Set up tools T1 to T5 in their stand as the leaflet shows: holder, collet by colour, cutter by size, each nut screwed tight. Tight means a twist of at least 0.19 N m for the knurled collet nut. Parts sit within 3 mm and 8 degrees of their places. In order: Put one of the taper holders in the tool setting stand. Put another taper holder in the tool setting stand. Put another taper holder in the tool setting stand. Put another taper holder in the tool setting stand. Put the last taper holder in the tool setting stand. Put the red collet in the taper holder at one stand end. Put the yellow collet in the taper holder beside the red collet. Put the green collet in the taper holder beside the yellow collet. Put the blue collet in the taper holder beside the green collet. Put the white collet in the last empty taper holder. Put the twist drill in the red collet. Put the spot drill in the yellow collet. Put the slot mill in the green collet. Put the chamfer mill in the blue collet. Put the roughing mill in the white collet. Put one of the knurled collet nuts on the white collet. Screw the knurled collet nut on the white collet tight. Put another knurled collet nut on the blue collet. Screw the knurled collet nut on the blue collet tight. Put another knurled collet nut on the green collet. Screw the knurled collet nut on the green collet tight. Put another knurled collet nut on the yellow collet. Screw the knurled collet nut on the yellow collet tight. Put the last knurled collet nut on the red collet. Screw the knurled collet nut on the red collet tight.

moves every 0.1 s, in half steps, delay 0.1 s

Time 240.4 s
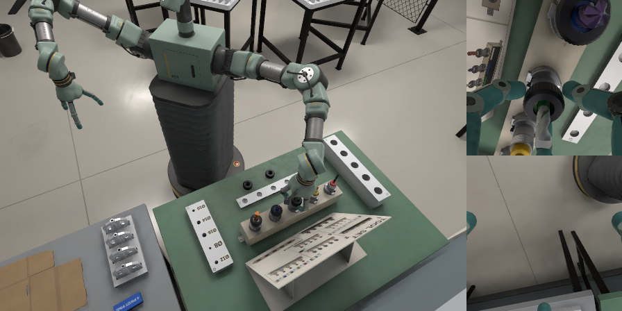C553 R344701457500600500595500468142t500418647i571541647m429541647e329614520 L560727368500600500400500503047t500531647i527484647m472484647e564643435

L497496503500364500500
L500496503500364500500
L500496503499364499500
L500496503499364499500
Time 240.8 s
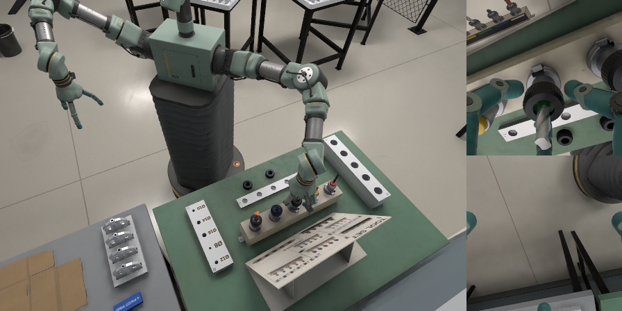C553 R344701457500600500595500468142t500418647i571541647m429541647e329614520 L560727368500600500430500429048t500532647i528484647m472484647e564642434

L497496503500364500500
L500496503500364500500e490498493
L499496504500364500500
L499496504500364500500
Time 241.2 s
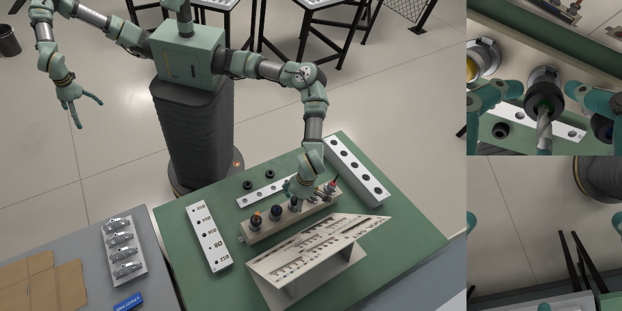C553 R344701457500600500595500468142t500418647i571541647m429541647e329614520 L560727368500600500505500400048t500532647i528484647m472484647e563641434

L499496504500364500500
L499496501500364500500
L500498503500364500500
L499496501499364499500e486492491
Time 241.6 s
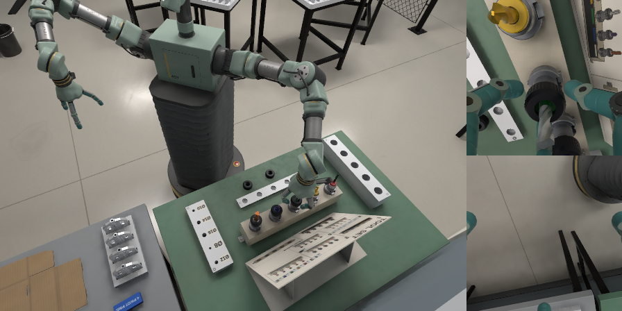C553 R344701457500600500595500468142t500418647i571541647m429541647e329614520 L560727368500600500577500436048t500532647i528484647m472484647e560638433

L500496503499364499500
L500496503500364500500
L500496503500364500500
L500496503500364500500
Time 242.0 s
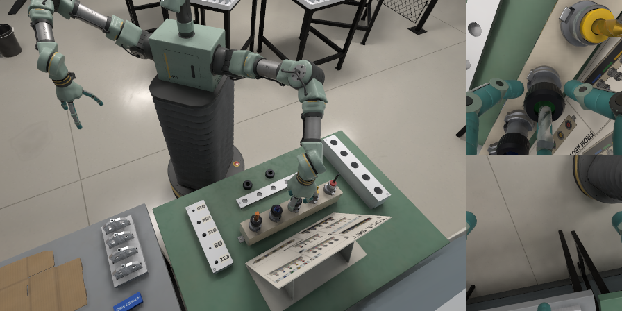C553 R344701457500600500595500468142t500418647i571541647m429541647e329614520 L560727368500600500599500512048t500532647i528484647m472484647e558636432

L499496504500364500500
L499496504500364500500
L499498504500372500500e480492488
L500496503500410500500
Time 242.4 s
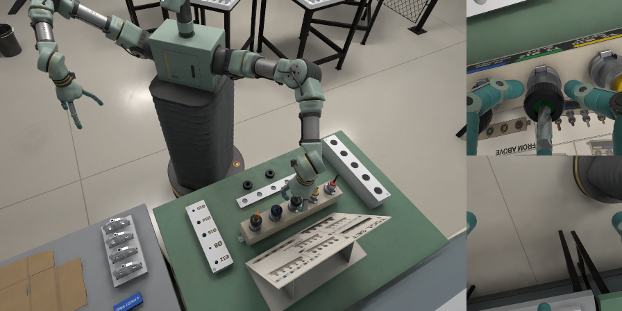C553 R344701457500600500595500468142t500418647i571541647m429541647e329614520 L560726369500600500558500581048t500532647i528484647m472484647e555634431

L500498503500454500500
hold
hold
hold
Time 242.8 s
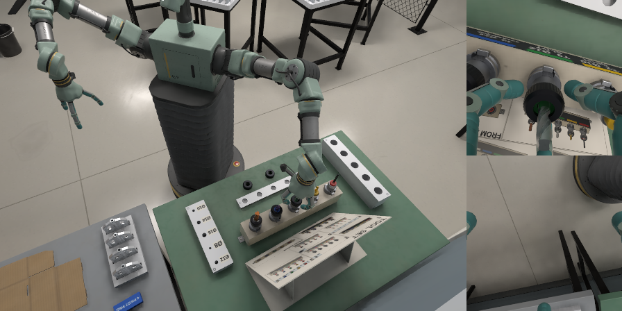C553 R344701457500600500595500468142t500418647i571541647m429541647e329614520 L560727368500600500532500595048t500532647i528484647m472484647e554634430

Lt500496500i496502500m504502500
L500496503500504500500t500495500i496503500
L500496503500524500500t500495500i496503500m504502500
L500496503500550500500t500495500i496503500m504502500
L500496503500584500500t500495500i496503500m504502500
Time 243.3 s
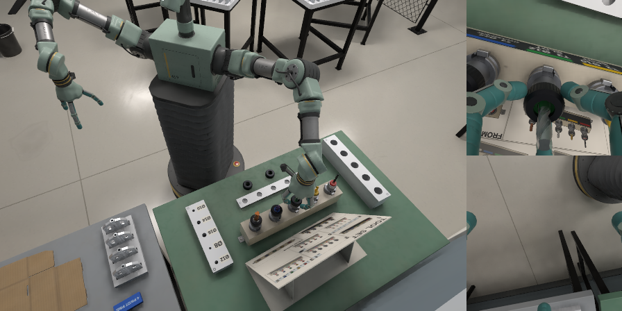C553 R344701457500600500595500468142t500418647i571541647m429541647e329614520 L560727368500600500539500592039t500527647i524486647m476486647e555634431

L500498503500612500500t500498499i498501499m503501499
L499498501500628500500t500494498i493505497m508504497
L499498501500634500500t500490496i488508494m513507494
L499496501500636500500t500488495i486509493m515508493
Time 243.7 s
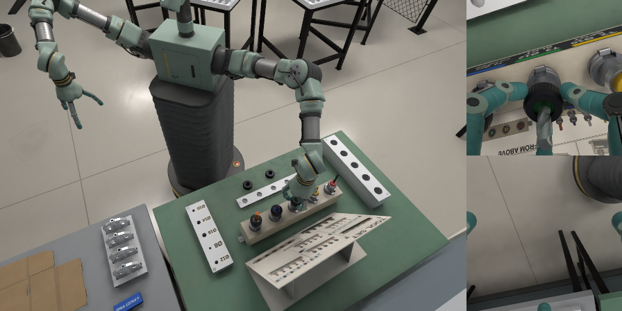C553 R344701457500600500595500468142t500418647i571541647m429541647e329614520 L560727368500600500587499549037t500526647i523487647m476487647e557636432

L500496503499636501500i487508494m514507494
L499496504499636501500
L499496504500636500500
L497496503500636500500t500490496i487508494e510516502
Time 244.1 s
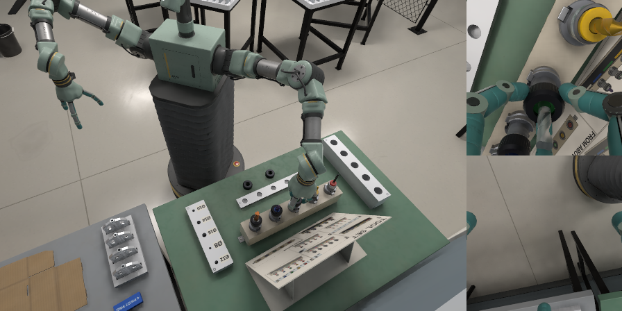C553 R344701457500600500595500468142t500418647i571541647m429541647e329614520 L560727368500600500595500469036t500525646i522487646m477487646e560638433

L497496503500636500500
L497496503500636500500
L499496504500636500500
L499496504500636500500
